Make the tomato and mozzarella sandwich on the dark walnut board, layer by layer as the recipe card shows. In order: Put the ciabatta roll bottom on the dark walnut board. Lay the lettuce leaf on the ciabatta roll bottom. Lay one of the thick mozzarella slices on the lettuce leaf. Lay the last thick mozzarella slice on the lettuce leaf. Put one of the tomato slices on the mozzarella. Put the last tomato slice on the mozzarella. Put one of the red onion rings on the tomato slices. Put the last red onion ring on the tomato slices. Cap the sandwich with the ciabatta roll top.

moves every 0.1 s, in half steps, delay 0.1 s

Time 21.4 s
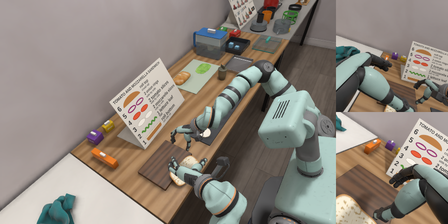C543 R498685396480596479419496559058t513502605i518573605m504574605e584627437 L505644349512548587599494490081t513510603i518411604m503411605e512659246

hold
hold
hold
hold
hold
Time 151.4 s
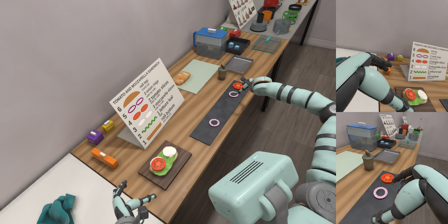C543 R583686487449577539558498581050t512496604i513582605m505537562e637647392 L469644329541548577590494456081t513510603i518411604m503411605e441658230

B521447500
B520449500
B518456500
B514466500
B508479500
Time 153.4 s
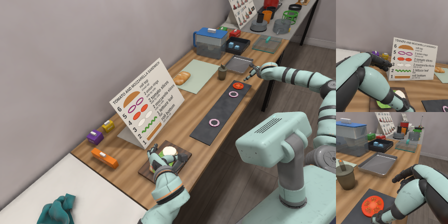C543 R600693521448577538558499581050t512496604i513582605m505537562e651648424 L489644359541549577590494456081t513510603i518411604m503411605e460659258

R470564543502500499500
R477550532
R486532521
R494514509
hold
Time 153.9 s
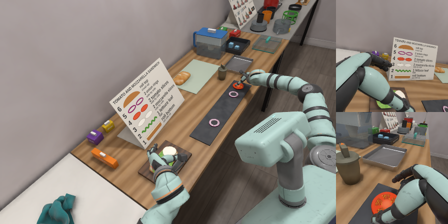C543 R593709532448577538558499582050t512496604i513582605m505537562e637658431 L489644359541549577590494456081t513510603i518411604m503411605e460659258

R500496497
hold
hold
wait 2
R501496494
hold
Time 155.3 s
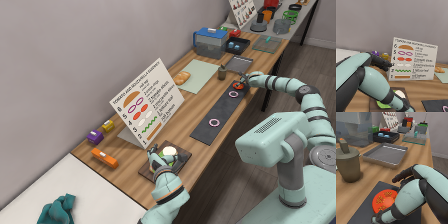C543 R593712532448577538558498582050t512496604i513582605m505537562e636659432 L489644359541549577590494456081t513510603i518411604m503411605e460659258

R502518496e486510505
R502516496e488510504
R500510497
R500502497
hold
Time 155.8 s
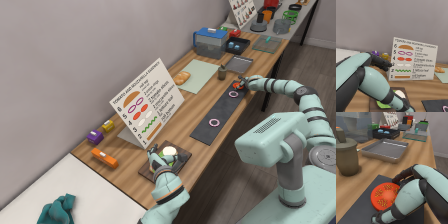C543 R593717532448577538558498582050t512496604i513582605m505537562e635661432 L489644359541549577590494456081t513510603i518411604m503411605e460659259

Rt500505501i500497500
Rt500507501i500495500
hold
Rt500504500i500496500
Rt500501500i500499500
Rt500501500i500497500m500500499
Rt500502500m500500498
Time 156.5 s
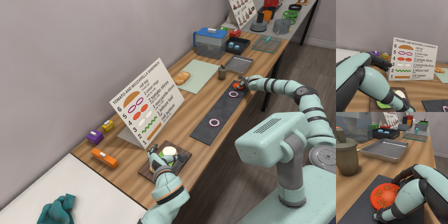C543 R593717532448577538558498582042t513502605i513576605m505537562e635661432 L489644359541549577590494456081t513510603i518411604m503411605e460659259

hold
hold
Ri500497500m500500499
hold
hold
Rt500503500
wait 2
R513498488i500497500
R524498479501500502500t500503500
R529498476
R531498474
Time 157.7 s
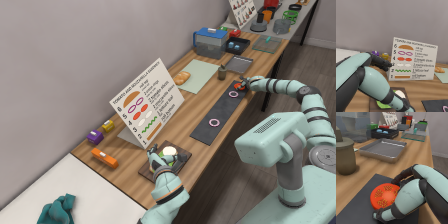C543 R596717530448576539558498581041t514502604i513575605m505537559e638660431 L489644359541549577590494456081t513510603i518411604m503411605e460659259

R531498474t499504500i500497500
R531498474
R531498474
R530498477
R529498478
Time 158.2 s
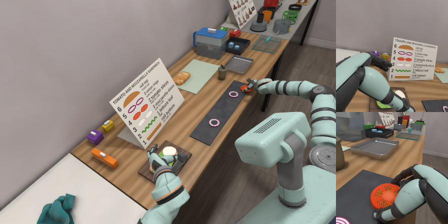C543 R604717524448576539558498581040t514503604i513575605m505537559e649657428 L489644359541549577590494456081t513510603i518411604m503411605e460659259

R524498479
R515498486i500496500
hold
hold
hold
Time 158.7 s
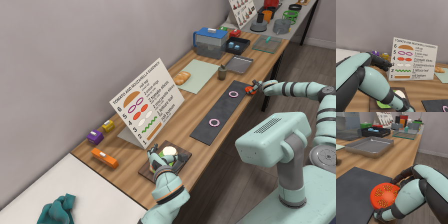C543 R609717520448576539558498581040t513503604i513574605m505537559e655657425 L489644359541549577590494456081t513510603i518411604m503411605e460659259

hold
R500496500t500503500i500497500
R500496500499500498500t500501501i500499501m500500501
R500500500t500498501i500503501m500500502
R500504497t500497500i500504500m500500503
R500506497t500497500i500504500
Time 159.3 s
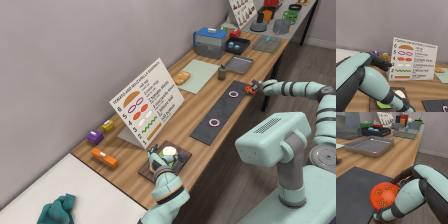C543 R609718520449577538558499582043t513501605i513577606m505537561e654657425 L489644359541549577590494456081t513510603i518411604m503411605e460659259

R502504499
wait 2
Rt499501500i500497500
Rt499503500i500495500
hold
Rt499504500i500495500
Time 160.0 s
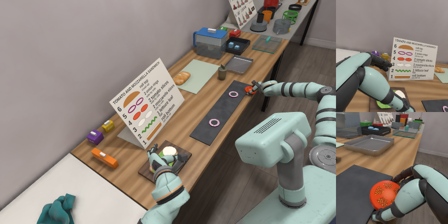C543 R609719520448577538558499582045t514500605i512578605m505537562e654657426 L489644359541549577590494456081t513510603i518411604m503411605e460659259

Ri500495500
hold
Rt498505500
hold
hold
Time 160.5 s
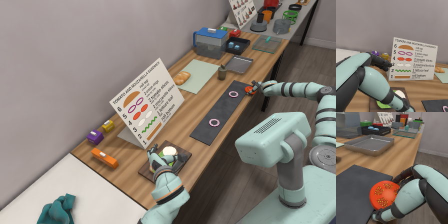C543 R609719520448577538558499582043t514500605i512574605m505537562e654657426 L489644359541549577590494456081t513510603i518411604m503411605e460659259

Rt499505500
hold
Rt499505500
Rt499503500i501499500
Rt499505500i501495500m500500499
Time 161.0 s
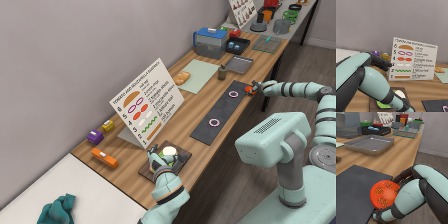C543 R609719520448577538558499582041t514501604i512574605m505537562e654657426 L489644359541549577590494456081t513510603i518411604m503411605e460659259

Rm500500497
hold
Rt499506500i500495500m500500497
Rm500500498
Rt499506501
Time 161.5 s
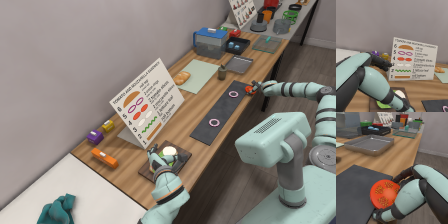C543 R609719520448577538558499582040t514502604i513573605m505537559e654657426 L489644359541549577590494456081t513510603i518411604m503411605e460659259

Ri500495501m500500499
hold
Ri500495500
hold
hold
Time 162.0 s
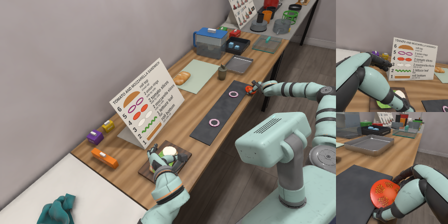C543 R609719520448577538558499582039t514503605i513572606m505537558e654657426 L489644359541549577590494456081t513510603i518411604m503411605e460659259

R499490498e490496500
R499480498e493490500
R496472501503500500500
R492470503
R486466508
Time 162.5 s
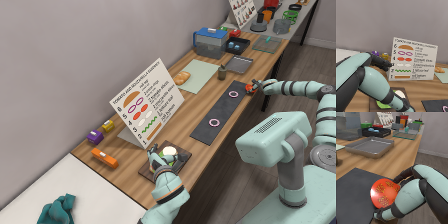C543 R608716521448577538558498582039t513503605i513572605m505537558e654655425 L489644359541549577590494456081t513510603i518411604m503411605e460658258

R480462510
R473464500500498500500t500505500
R463466488500496500500
R452472466500494500500
R441480444500490500500
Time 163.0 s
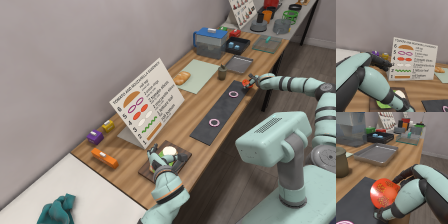C543 R602707521448577538557498582038t513504605i513572605m505537558e651653426 L489644359541549577590494456081t513510603i518411604m503411605e460658258

R433484430500486500500e502484493
R426484425500484500500e498486497
R424484425500482500500e498488497
R424482425500480500500e490486500
R425484424498480501500
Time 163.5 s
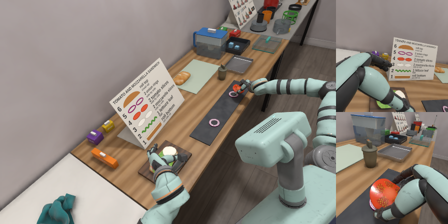C543 R583703504444576531546497589038t513504605i513572605m505537558e653649424 L489644359541549577590494456081t513510603i518411604m503411605e460658258

R425484424498478501500
R425484424500478500500
R424484425500478500500
R425484426498476501500e470486507
R426482425498476501500e465482506
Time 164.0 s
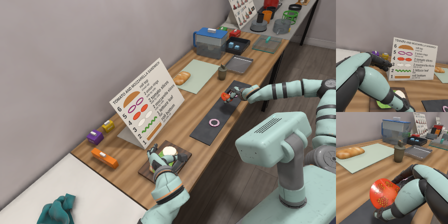C543 R562700483439577520528497596038t513504605i513572605m505537558e649647425 L489644359541549577590494456081t513510603i518411604m503411605e460659258

R426482425500476500500
R426484425500476500500
R425484426498476501500
R425482426498476501500e448486507
R426484425500476500500e444484505
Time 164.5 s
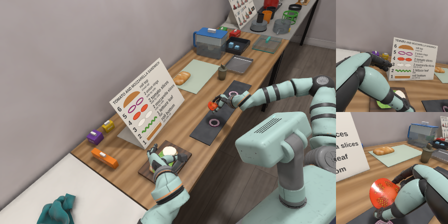C543 R541696462436577506506498600038t513504605i513572605m505537558e639643426 L489644359541549577590494456081t513510603i518411604m503411605e460658258

R426484425500476500500e441488504
R426482425498478501500e440490503
R428482427498478501500e434490499
R425484426500478500500e431486494
R425482426501478502500
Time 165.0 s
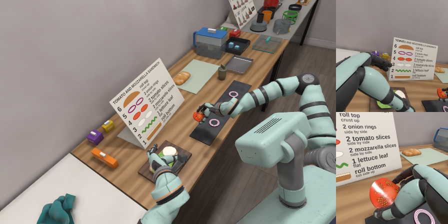C543 R520692441436577491484498599037t513504605i513572605m505537558e623639427 L489644359541549577590494456081t513510603i518411604m503411605e460659258

R426484425500480500500
R428482427500482500500
R428482427500482503500e428494481
R428482427500482503500
R433484430500486500500
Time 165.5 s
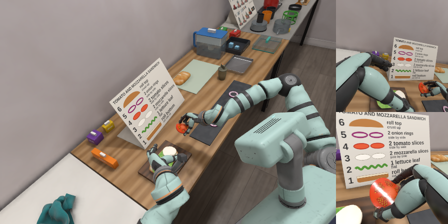C543 R499688421439577480466498594037t513504605i513572605m505537558e604635423 L489644359541549577590494456081t513510603i518411604m503411605e460659259

R439484438500488500500
R454488452500490503500
R472490469500494503500
R488492484
hold
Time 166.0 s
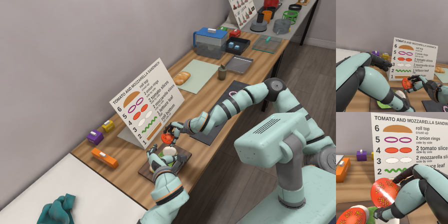C543 R484686406442577473457498590037t513504605i513572605m505537558e589635417 L489644359541549577590494456081t513510603i518411604m503411605e460659259

hold
hold
hold
R503498500
R504498502
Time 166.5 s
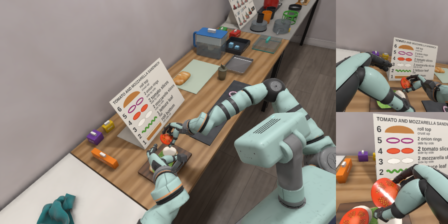C543 R483685405441577473457498590037t513504605i513572605m505537558e589635416 L489644359541549577590494456081t513510603i518411604m503411605e460659259

hold
hold
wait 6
R504510499
R504526499
R503542498
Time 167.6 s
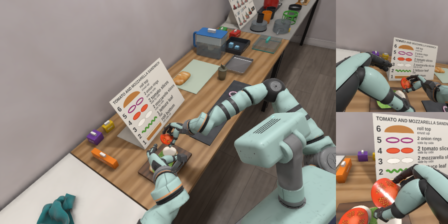C543 R483687405441576473457498590037t513504605i513572605m505537558e589636417 L489644359541549577590494456081t513510603i518411604m503411605e460659259

R503552498
R503552498
R503546498
R504536499e487522502
R503530500e491516502
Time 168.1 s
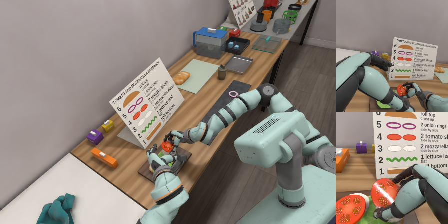C543 R484700405441577473457498590037t513504605i513572605m505537558e586645420 L489644359541549577590494456081t513510603i518411604m503411605e460659259

R502522499e494522505
R502516499e495518504
R504508499e497512502
hold
hold
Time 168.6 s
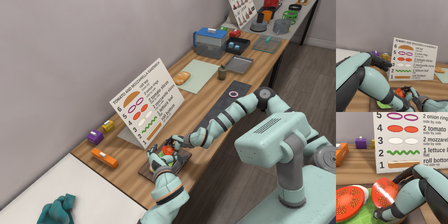C543 R484707405441576473457498590037t513504605i513572605m505537558e585648420 L489644359541549577590494456081t513510603i518411604m503411605e460659258

hold
hold
R502496499499500498500t500501500i500499500m500500501
Rt500497500i500505500m500500503
R503496500t500494500i500509500m500500504
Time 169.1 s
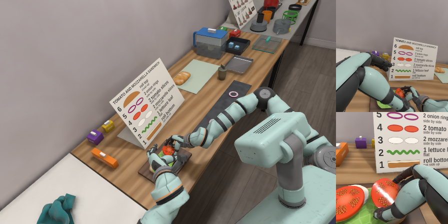C543 R483707405442577473457499590039t513503604i513573605m505537558e585648420 L489644359541549577590494456081t513510603i518411604m503411605e460659259

Rt500494500i500508500
Ri500506500m500500502
Ri500502500
R503494498
R503480498t500501500
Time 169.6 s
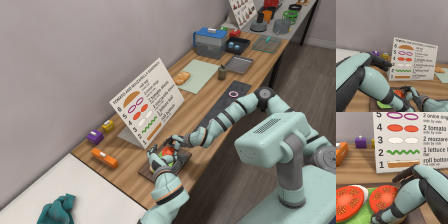C543 R484707405442577473457499590051t513496604i512582605m505537562e585648420 L489644359541549577590494456081t513510603i518411604m503411605e460659259

R504462499
R511448504
R522440509
R546438521e550462507
R566440531500498500500e574464515
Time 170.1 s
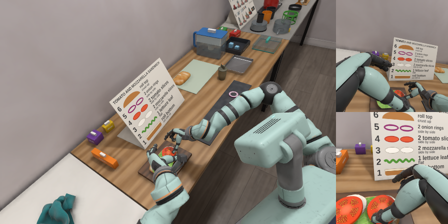C543 R487695407442577473457499590049t513497604i512582605m505537562e589642420 L489644359541549577590494456081t513510603i518411604m503411605e460659259

R578442537e588470517
R580444540498498501500e592476513
R580442540498496501500e593480508
R582442539e594484502
R582440539e593488498
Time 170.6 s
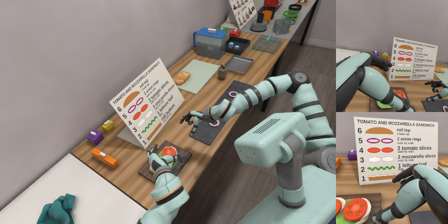C543 R507680417441576471455499589049t513497604i512582605m505537562e613633423 L489644359541549577590494456081t513510603i518411604m503411605e460659259

R582442539497498500500e591496494
R581442542497496500500
R581442542
R580442540500498500500
R582442539500498500500
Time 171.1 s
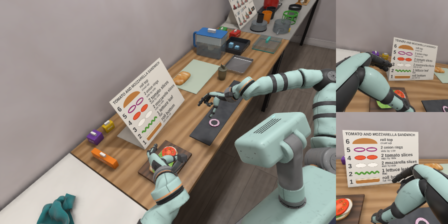C543 R529664429442575469453500588049t513497604i512582605m505537562e639632421 L489644359541549577590494456081t513510603i518411604m503411605e460659259

R582440539498496501500
R580442540
R576446538
R567452532499498498500
R551462524
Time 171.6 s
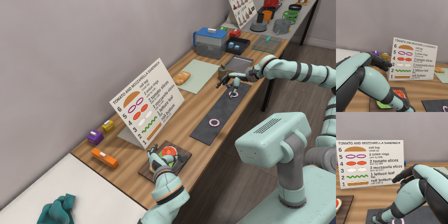C543 R550649439441574468451500587049t513497604i512582605m505537562e656637417 L489644359541549577590494456081t513510603i518411604m503411605e460659259

R533472518
R516486508500500500500
R506494501
hold
hold
hold
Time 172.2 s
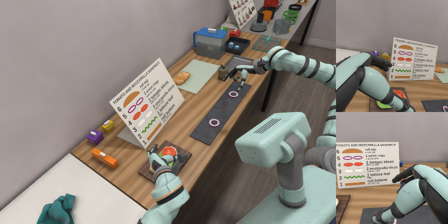C543 R556645443442574467451500587049t513497604i512582605m505537562e660639415 L489644359541549577590494456081t513510603i518411604m503411605e460659259

hold
R500496497
R499496496
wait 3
Rt500499500i501500500m500500501
Rt500498500i502502500m500501510
Rt500495500i505505500m499510528
Rt500494499i506506499m499535539
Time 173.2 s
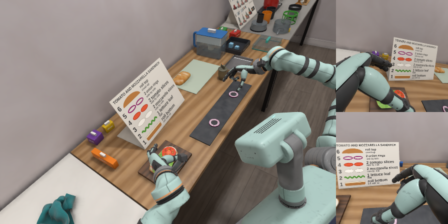C543 R556645442442574467451500587050t513496604i513582605m505536565e660639415 L489644359541549577590494456081t513510603i518411604m503411605e460659259

Rt500494499i505505499m500546532
Rm501542515
Rm501524502
Rm501511499
hold
